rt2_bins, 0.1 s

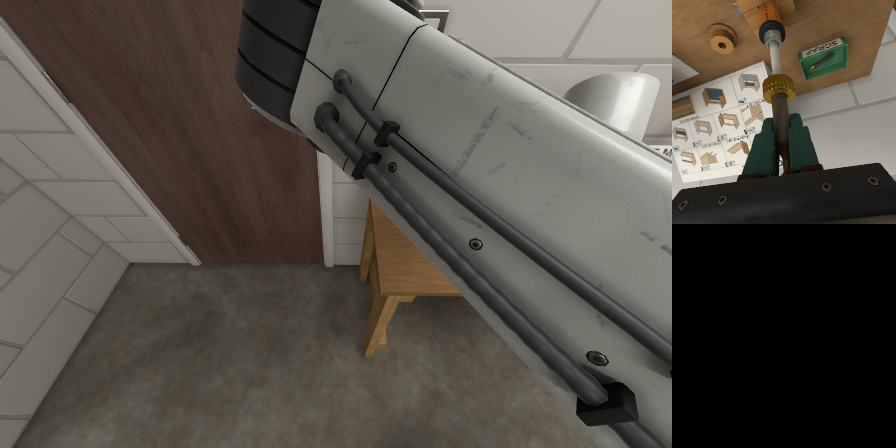R 754 -322 249, 52 -40 -76, 61 80 -1, 17. Base. Head -25 50. Camera 512 163 557, 58 -27 -77, -42 -91 0

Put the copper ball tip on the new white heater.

0 128 127 126 128 128 128 254 128 128 128 128 128
